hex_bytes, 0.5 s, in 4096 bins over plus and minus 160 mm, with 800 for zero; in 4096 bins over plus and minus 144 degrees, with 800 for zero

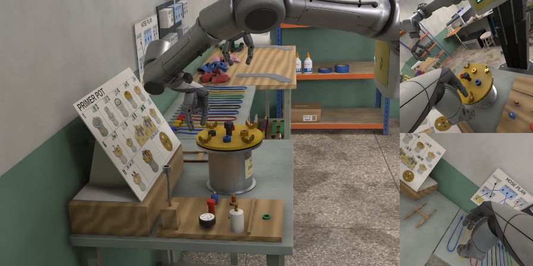R 122 384 1841, -1 100 0, -99 0 16, 44, tips 14 20 134, 26 81 135, 7 81 136, -11 44 71. L -35 450 1346, 0 100 0, -64 0 -77, 18, tips 15 -27 134, 16 -74 135, 7 -47 80, -11 -43 71. Base. Camera 687, -2 34 94, 100 6 0

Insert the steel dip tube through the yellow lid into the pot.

8057FF7FE8008008009208008008008008008008008008008008008008E3B4C7837FD801876D39800800800800800800800800800800800800800800800
